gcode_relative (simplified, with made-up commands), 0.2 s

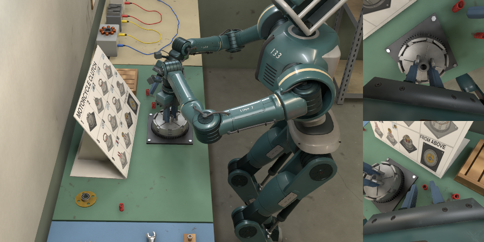R 517 -139 65, 47 49 -73, 71 -70 -1, 32. L 459 2 63, 0 0 -100, -71 -71 0, 27. Base. Camera 465 1459 1236, -3 -77 -63, -100 1 3

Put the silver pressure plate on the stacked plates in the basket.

T2 G91 G1 X0.3 Y0.1 Z-0.5 A0.0 B0.0 C0.0 S41.3
